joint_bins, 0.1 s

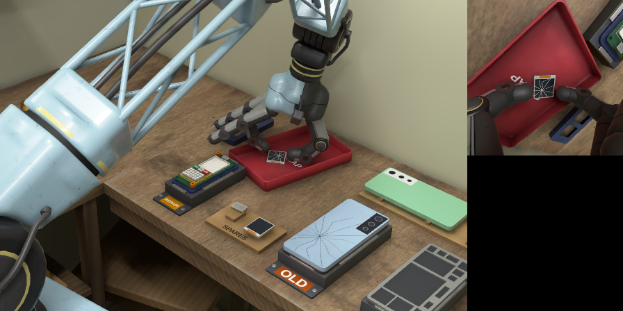R joints 14 58 28 80 -14 53 -104, 822 93 16, -11 21 -97, -43 87 23, 33, tips 0 -30 158, 30 123 159, 0 27 160, -30 120 161. Torso joints 476. Camera -268 -545 806, 70 47 -53, 57 -82 2

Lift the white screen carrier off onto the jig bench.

128 128 128 128 128 128 128 56 128 128 128 128 128 128 128 128 128 128 128 127 128
